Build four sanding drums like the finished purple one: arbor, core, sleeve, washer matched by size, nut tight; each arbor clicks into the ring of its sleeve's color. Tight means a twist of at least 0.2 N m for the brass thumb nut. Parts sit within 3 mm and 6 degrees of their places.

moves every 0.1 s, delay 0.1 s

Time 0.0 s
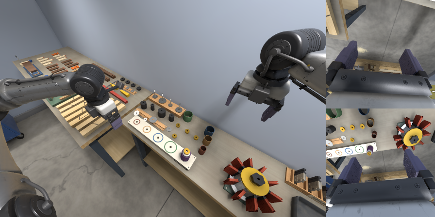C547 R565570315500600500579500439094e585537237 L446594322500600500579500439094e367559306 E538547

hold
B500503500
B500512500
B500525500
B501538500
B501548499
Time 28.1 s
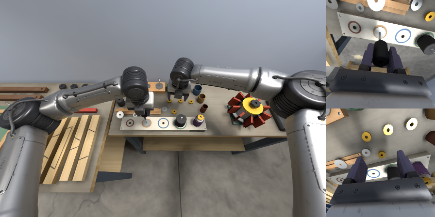C561 R516623342501600508599500486067e581562296 L478613308500600500600500501031e401582287 E500561

R492506554501507500500 L500504500
R492510549501506500500
R494516534501505499500
R497521518
R500515506501501500500
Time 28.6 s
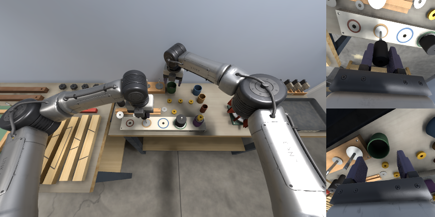C561 R512628365502600508597500476067e560571299 L478615308500600500600500501031e401583287 E500561

R501506502501501500500
hold
hold
L499506500
R500500499 L499511501
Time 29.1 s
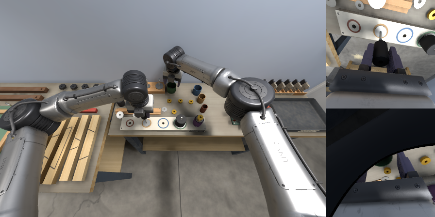C561 R512631367502600509597500475067e560571299 L478615308500600500600500501031e401583286 E500561

L500509500
L500504499
L500503499
L500504500
hold
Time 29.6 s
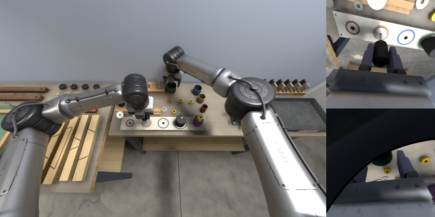C561 R512631366502600509597500475067e560571299 L478618308500600500600500501031e400585286 E500561

hold
hold
R500509501 L500509500
R499517501 L500519500
R499519499 L499526500
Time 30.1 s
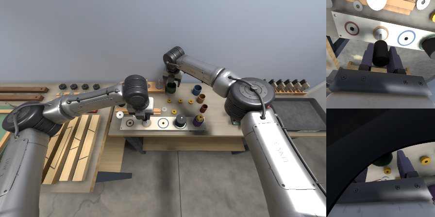C561 R512635367502600508597500475067e559574298 L478623308500600500600500501031e400587285 E500561

R500515500 L499528500
R500509500 L500523500
R499503500500500500483 L500516500500500500510
R500500500 L500507500500500500509
hold
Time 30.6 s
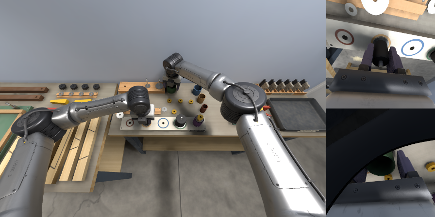C561 R512639366502600509597500475067e558576298 L478633308500600500600500501031e400593284 E500561

hold
hold
hold
R500498500 L500498500
R501488495 L500486500500499500500
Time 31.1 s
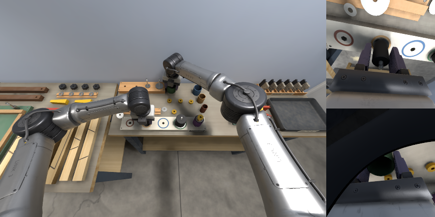C561 R512639366502600509597500475054e558576298 L478633308500600500600500501040e400592284 E500561

R502478487 L500472501500497500520e501483505
R504475474 L499462505500489500500e501478506
R506477460 L497464511500482500500e501481505
R508478451 L494490520500479500500
R508477449e539474491 L491520528500478500500
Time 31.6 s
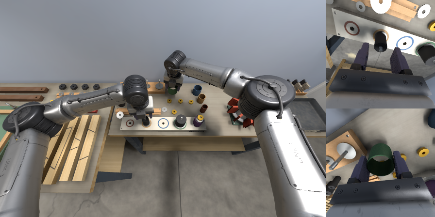C561 R514628353502600509597500475054e577565297 L477618311500600500598500520059e401585286 E500561

R508476449e534475490 L490536532500477500500
R508476449 L490538532500478500500
R508477449 L492532526500482500500
R508477449 L494523517501487500500
R507478451 L497512509501493500500
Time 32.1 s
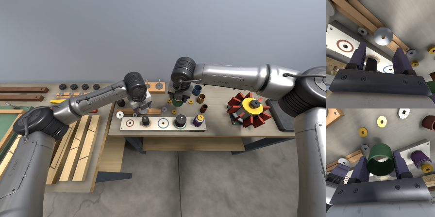C561 R518615326502600509597500475054e594554291 L472635326500600499584500555060e402593285 E500561

R506484455
R504500469
R502513484
R501513494
hold
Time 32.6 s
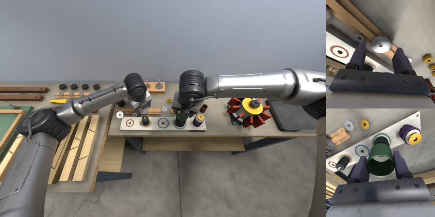C561 R521613309502600509597500475054e599553289 L472637328500600500581500558060e402593285 E500561

R500501500
hold
R500502500
R500508499
R499515499
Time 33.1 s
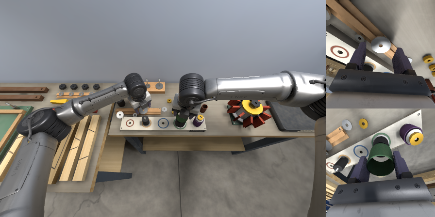C561 R521615309502600509597500475054e599554289 L472637328500600500582500558060e402593285 E500561

R499516500e498506502
R500513500e499504501
R501507500
R500502500
L500500500
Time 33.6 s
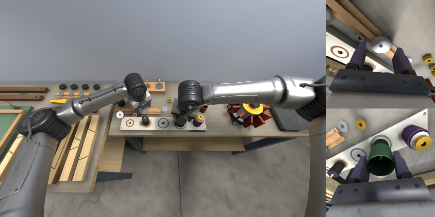C561 R521621308502600509597500475054e598556289 L472636328500600500582500558060e402593285 E500561

hold
R500502500 L500502500
R500512500 L500507500
R500522500 L500514500
R500524500 L500516499
R500520500 L500514499
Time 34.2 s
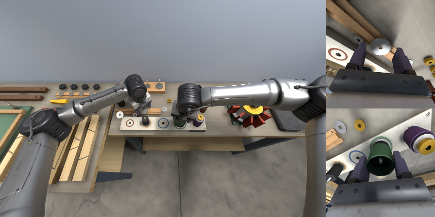C561 R521627308502600508597500475054e597561290 L472640328500600500581500558060e403596284 E500561

R500511500 L500507500
hold
hold
R500500500500500500510 L500501500500500500479
R500500500500500500508
hold
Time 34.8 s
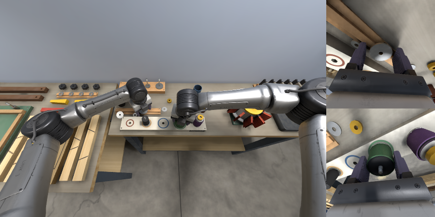C561 R521631308502600508597500475054e597562290 L472643328500600500582500558059e403596284 E500561

hold
hold
hold
R500493500 L502495499
R500479500500499500500 L506485498500501500492
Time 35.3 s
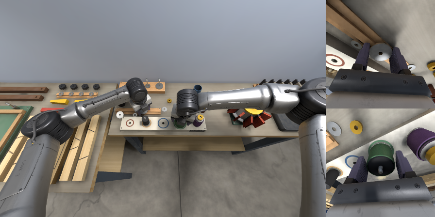C561 R521630308502600508597500475062e597562290 L472642328500600500581500558046e403596284 E500561

R507470502499498500500 L515478495e508489507
R519470507498495501500 L527479490500501500500e516489510
R533476510498493501488 L536481485500502500500
R543484513498493500500 L541481482500502500500
R548490514497493500500 L542481482500502500500
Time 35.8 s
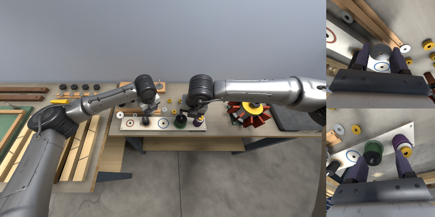C561 R533617313501600506599500484062e609556283 L487632322500600501583500556046e412592289 E500561

R549491515497492500500e532496476 L542480483500502500500
R549491515498492500500 L542480483500502500500
R548491515498492500500 L542480483499502500500
R541492513498493500500 L540481483499502500500
R532494510498495500500 L539481484500502500500e535479508
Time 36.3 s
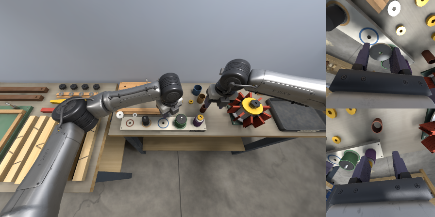C561 R559612321500600501600500498050e624555272 L510621312500600500585500552046e431588294 E500561

R519497506 L533488486500502500500e526477506
R508499503500499499500 L523498491e519487503
L512506494500501499500e510502500
R499500500500500500500 L504508497e503506499
L501506500e502502500
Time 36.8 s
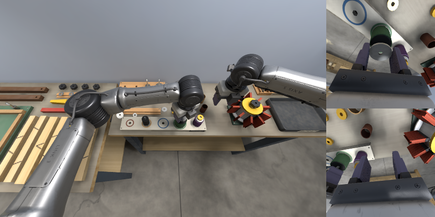C561 R564611322500600500600500501050e626555270 L521620308500600500586500550046e440584296 E500561

hold
hold
hold
hold
L499507500
L499513500
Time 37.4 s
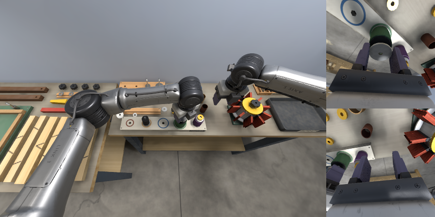C561 R564611322500600500600500501050e626555270 L521621308500600500586500550046e440584296 E500561

L500510500
L500503500
hold
hold
L500504500
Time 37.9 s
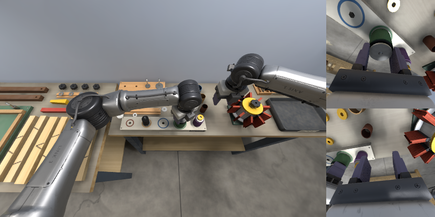C561 R564611322500600500600500501050e626555270 L521624308500600500586500550046e440586296 E500561

L500508500500500501510
L500506500500500501509
hold
hold
hold
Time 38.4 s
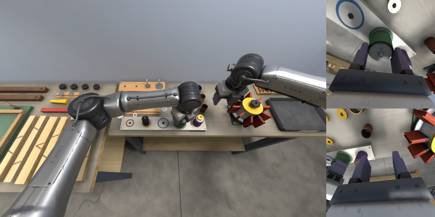C561 R564611322500600500600500501050e626555270 L521626308499600500586500550055e440586295 E500561

hold
L500499500
L498488501500501500500
R498500501 L493477502500504500500
R487501508501500500500 L479480506500506500500
R474503517503501500470 L464490510500508500480
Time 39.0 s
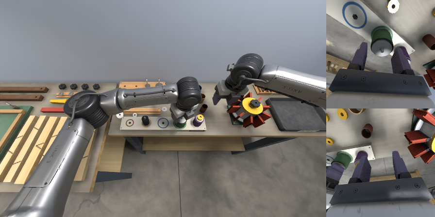C561 R562611324500600501600500501050e624555271 L517620309500600500589500546055e436583296 E500561

R459505526504502500500e467498529 L453498513500510500500
R449506533505502500500e457498534 L450502514500510500500
R445506536506502500500e450501535 L450505514500510500500
R445506536507502500500e449504531 L450505514500510500500
R445506535507502500500e447504527 L451505514499510500500
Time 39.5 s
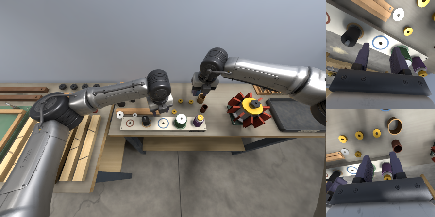C561 R536614340500600510600500497030e601556288 L490621316500600501596500528038e413583291 E500561

R444506536507502500500 L451505514499510500500
R444506536506502500500 L451507514500510501500
R445505536506502500500 L452512513501511501500
R446506535507502500500 L461524510500511500500
R450505533507501499500 L471534508500509500500e481509487
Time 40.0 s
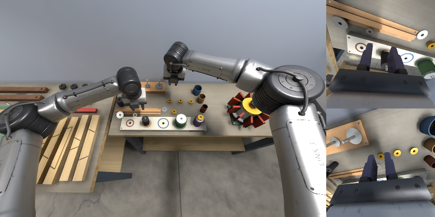C561 R503618361501598522600500493020e568561298 L464629323500600500600500507035e394585283 E500561

R462504525505501499500 L484533505500507500500e491510492
R474502518503501500500 L493525502500505500500
R488501510 L499514500500503500500
R497501503501500500500
L501500500
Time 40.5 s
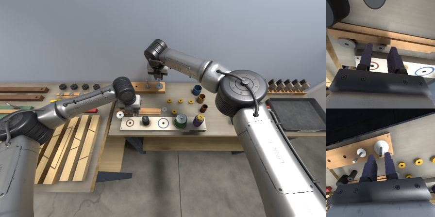C561 R493619367502597525600500492020e549564298 L460638324500600500600500500035e392589280 E500561

hold
hold
hold
R501508505 L500497501513500500500
R501518509 L500496502525500500500
R499530505 L499504500531500500500
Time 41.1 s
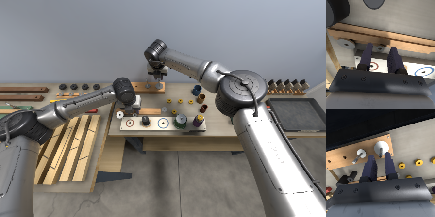C561 R493621369502597526600500492020e547567298 L461637325499599513600501501035e389589278 E500561

R499536501 L500513498531500500500
R501534500 L501516498519500499500
R501527501501500500480 L501515499507500500479
R500515501 L500509502
L500504501500500500500
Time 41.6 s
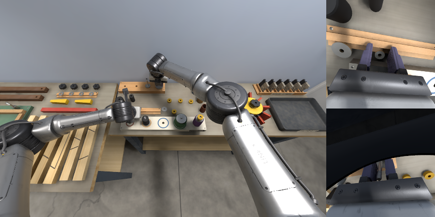C561 R493637370502597526600500492020e545576297 L461644324499589546600501501035e385595274 E500561

hold
hold
hold
L500501499
hold
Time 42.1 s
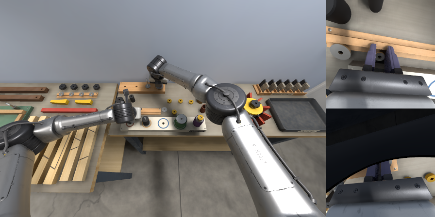C561 R493638370502597526600500492007e545576297 L461644324499589546600500501022e385595273 E500561

R500498500 L500499499499500500491
R500489500 L498492501495500500500
R500478498 L496484504490500500500e501485506
R501478489 L491483513485500500500e502481508
R502484477 L488490518483500500500
R505491464 L491501513485500500500
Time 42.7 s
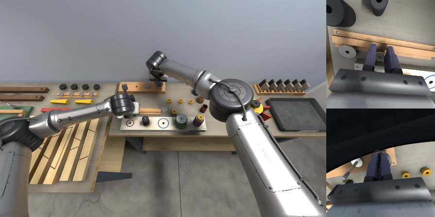C561 R493630366502596526600500492007e552569298 L458639328499595530600500501021e386588276 E500561

R505495455 L495509507490500500500
R505498450 L498509502495500500500
R505498449
R505497449
R505497449e519486497
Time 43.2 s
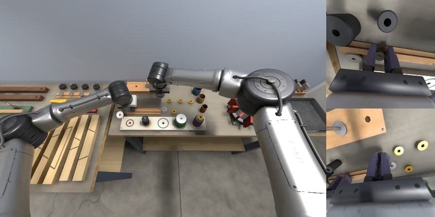C561 R497627339502596527600500492007e569562298 L456641331500598517600500501021e388589277 E500561

R505497449
R505498450
R505498453
R504499458
R502506471
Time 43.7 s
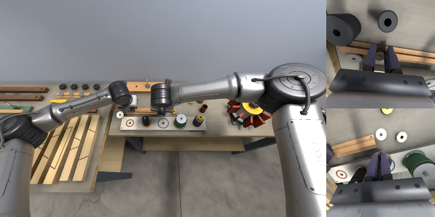C561 R499626316502596526600500492007e576557296 L456641331500598518600500501021e388589277 E500561

R501512485
R500510493
hold
hold
hold
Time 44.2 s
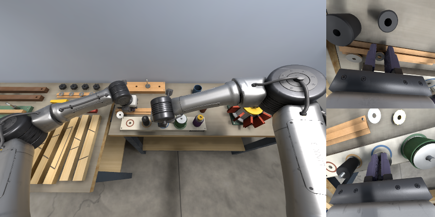C561 R500630309502597526600500492007e576559297 L456641331500598518600500501021e388589277 E500561

L500503501
L501505502500500500510
L501504501
hold
hold
hold
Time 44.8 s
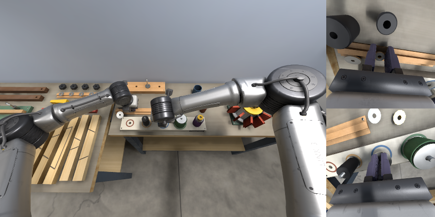C561 R500630309502597526600500492007e576559297 L456643331500598518600500501031e388590277 E500561

hold
R500501500 L500499500
R500508500 L501489501
R500516501 L502477504
R499519501 L507472514
R500518501 L514474525500500500488
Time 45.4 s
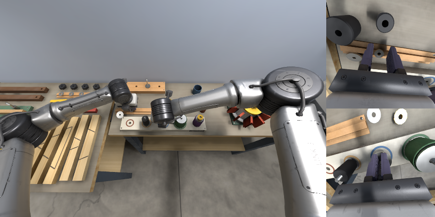C561 R500634310502597526600500492007e575563297 L456636332500598518600500501031e390586279 E500561

R500516500 L520478533
R500513500 L522482537e535488522
R500513500 L522484539e538488521
R500511500 L521485538e539488519
R500505500 L520486537
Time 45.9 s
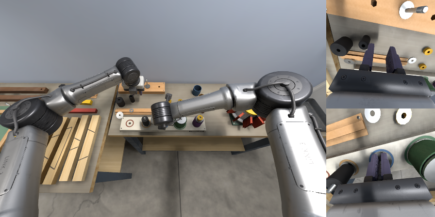C561 R500638310502597526600500492007e575565297 L467626351500599517600500501020e408580290 E500561

R500498500 L519486535
R500497500 L516488528
L511491520
L505496510
L502499503
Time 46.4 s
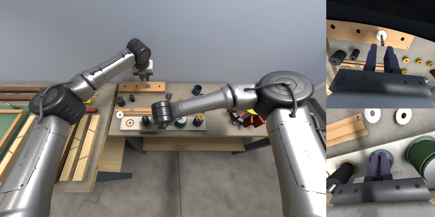C561 R500637310502597526600500492007e575564297 L475619366500599517600500501019e424576295 E500561

hold
hold
L499509505
L499518508
L501529506
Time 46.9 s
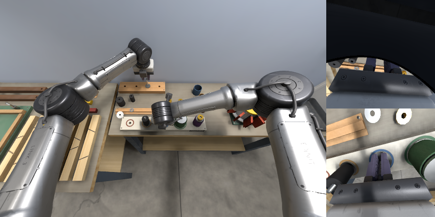C561 R500638310502597526600500492007e575564297 L475623368500598518600500501019e426578295 E500561

L501535502
L500534500
L500527500
L500515501
hold
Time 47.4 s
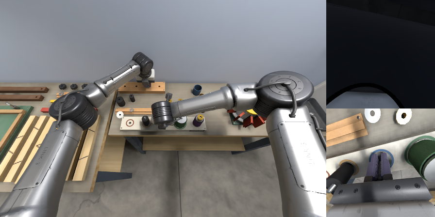C561 R500638310502597526600500492007e575564297 L476638369500598517600500501019e428586295 E500561

L500500500
R500497500500500500513 L500500500500500500480
hold
hold
hold
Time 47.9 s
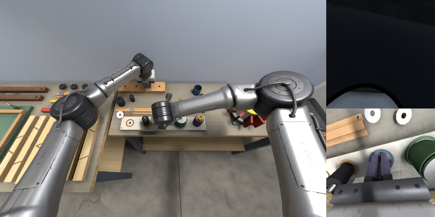C561 R500637310502597526600500492009e575564297 L476638369500598518600500501019e428586295 E500561

hold
hold
R500501499
hold
R500498499 L500499500
R500487500 L500488500
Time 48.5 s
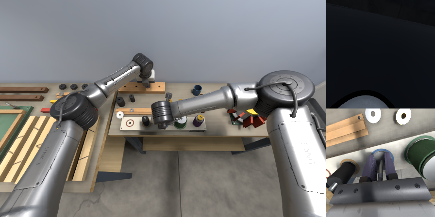C561 R500637310502597526600500492020e575563297 L476638369500598518600500501007e428586295 E500561

R501473500500500500530 L499477498e494487502
R502460502499500500500 L496477489e481487499
R506456504497500500500e511471494 L492486476e470493495
R517464510496500500500 L488493463e460498491
R529475519495500500500 L485495455
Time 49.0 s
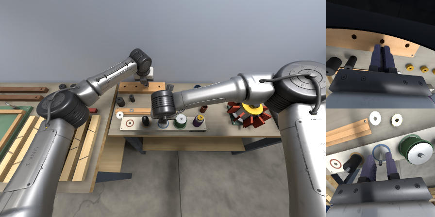C561 R503618312502597523600500492038e581552295 L473629360499598518600500501007e416582293 E500561

R537493525495500500500 L484497452
R540505527495500501500 L484498450
R541513527495500501500 L484498449
R541514527495500500500 L484498450
R540513528495501500500 L484497451e467497481
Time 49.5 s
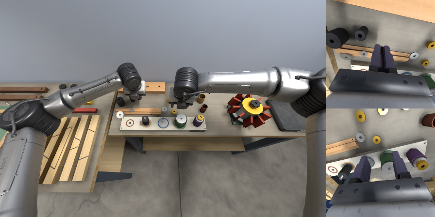C561 R522619325501599514600501493050e598556290 L465628336500598518600500501007e394583283 E500561

R540513528495501500500 L484497451
R540513527496500500500 L485498454
R541513526496500500500 L487500459
R539512526496500500500e508507496 L491506471
R535512524496500500500 L495511485
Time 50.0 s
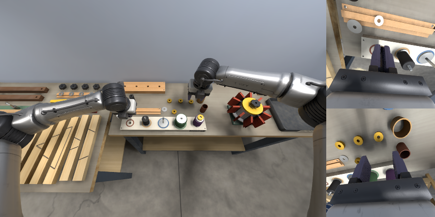C561 R544626340500600505600500492050e605561286 L458627311500598518600500501007e381583273 E500561

R525513517497500500500 L498509495
R514514510498500500500 L499504498
R505509504499500500500
R501504501
hold
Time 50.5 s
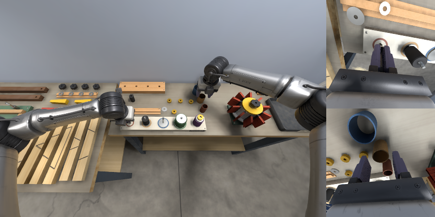C561 R553631346500600500600500492050e605565287 L457630309500598518600500501007e380585272 E500561

hold
L501508501
L501517501
L501520500
L500518500
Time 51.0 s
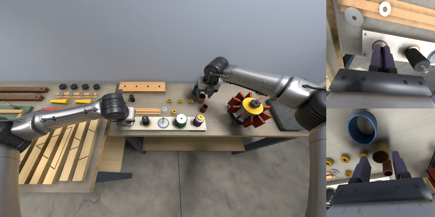C561 R553631346500600500600500492050e605565286 L457635309500598518600500501007e381588272 E500561

L499515500
L500513500
L500514500
L500513500
L500506500
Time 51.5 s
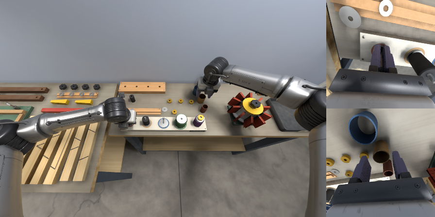C561 R553632346500600500600500492050e605565286 L457638309500598518600500500007e381589272 E500561

L500499500e500496501
L500498500
hold
hold
R500509500
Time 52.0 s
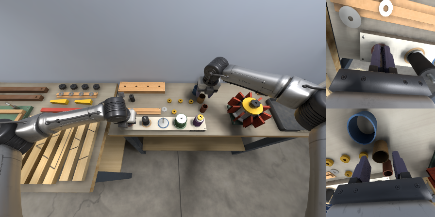C561 R553632346500600500600500492050e605565286 L457638309500598518600500501007e381588272 E500561

R500519500
R500523500
R500519501500500500484 L500498500500500500513
R500511501
R500504500
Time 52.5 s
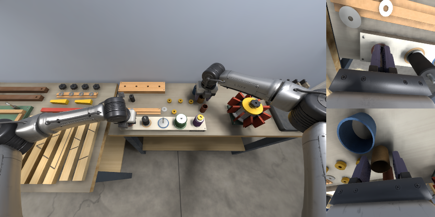C561 R553640346500600500600500492050e604570287 L457638309500598518600500500007e381588272 E500561

hold
hold
hold
R499498500 L500498500
R495490498500500500496 L500486500
